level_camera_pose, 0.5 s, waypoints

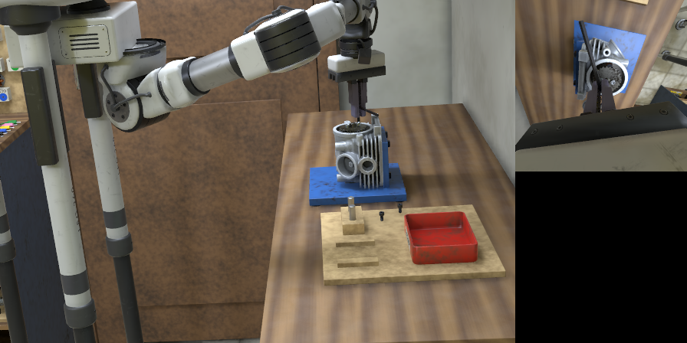R 174 483 1754, 0 100 0, -95 0 -33, 4. Base. Camera 657, -3 32 95, 100 8 0
R544621688500600500405500467004 B500500500

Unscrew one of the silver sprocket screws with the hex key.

R543622688500600500402500478000
